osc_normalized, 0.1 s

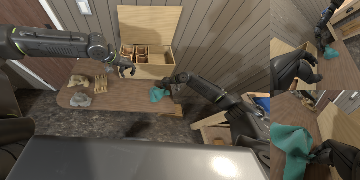R 539 -200 21, 0 0 -100, 54 84 0, 0, tips 13 37 105, 22 40 105, 4 42 105, -8 34 48, -18 34 43. L 448 58 252, 0 0 -100, -48 88 0, 30, tips 12 -18 104, 20 -60 105, 5 -61 105, -8 -34 55, -18 -32 50. Base. Head 3 57. Camera 123 3 614, 54 3 -84, 5 -100 0

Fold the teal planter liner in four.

[0.000, 0.001, 0.026, 0.000, 0.000, 0.000, 1.00, 0.000, 0.000, 0.000, 0.000, 0.000, 0.000, 0.000, 0.000, 0.000, 0.000, 0.000, 0.000, 0.000, 0.000, 0.000, 0.000, 0.000, 0.000, 0.000, 0.000, 0.000, 0.25, 0.000, 0.000, 0.000, 0.000, 0.000, 0.000, 0.000, 0.000, 0.000, 0.000, 0.000, 0.000, 0.000, 0.000, 0.000, 0.000, 0.000, 0.000, 0.000, 0.000]
